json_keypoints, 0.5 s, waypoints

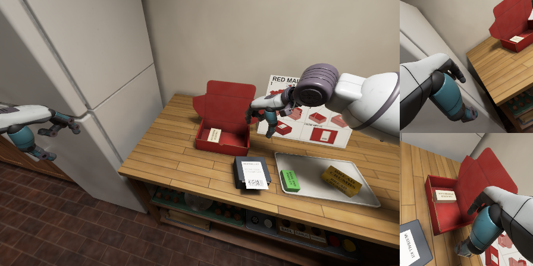R 648 -251 175, 3 -9 -100, 85 52 -3, 55, tips 21 7 153, 21 109 155, 9 55 93. L 518 401 248, 16 -7 -98, -92 34 -18, 49, tips 21 -11 153, 21 -105 155, 8 -54 93. Base. Head -2 44. Camera 195 -2 591, 71 -2 -70, -3 -100 0
{"right": {"points": [644.6, -239.9, 294.6, 616.0, -270.5, 176.1, 679.7, -231.3, 174.2], "thumb": [21.0, 6.7, 153.1], "index": [21.3, 109.3, 154.7], "middle": [8.8, 54.6, 92.9]}, "left": {"points": [498.2, 409.4, 366.4, 486.3, 412.7, 242.2, 549.7, 389.4, 254.5], "thumb": [21.2, -10.8, 153.2], "index": [21.2, -105.5, 154.5], "middle": [8.4, -54.2, 93.2]}, "base": [0.0, 0.0, 0.000], "head": [-0.029, 0.776]}

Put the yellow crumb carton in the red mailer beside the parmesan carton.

{"right": {"points": [585.6, -371.6, 277.1, 540.0, -378.8, 160.2, 614.5, -381.8, 155.2], "thumb": [21.1, 6.7, 153.1], "index": [21.5, 109.3, 154.7], "middle": [8.8, 54.6, 93.0]}, "left": {"points": [498.4, 409.1, 366.4, 486.4, 412.7, 242.2, 549.8, 389.4, 254.4], "thumb": [21.2, -11.4, 153.2], "index": [21.4, -105.0, 154.6], "middle": [8.3, -54.5, 93.6]}}
